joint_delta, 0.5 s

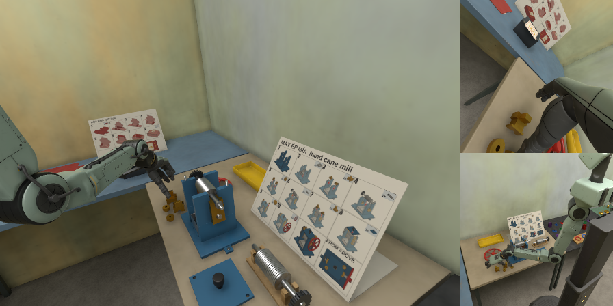R joints -45 4 86 -2 -48 -29, 469 378 71, 32 -13 -94, 38 93 0, 115, tips 20 -13 148, 30 125 149, 8 126 150, -13 48 79. Torso joints 821. Base. Camera 261 -510 553, 47 79 -38, 83 -54 -10

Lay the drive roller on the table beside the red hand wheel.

R496488618435390653478t499516501i500486501m500488500r500500500 B500500500
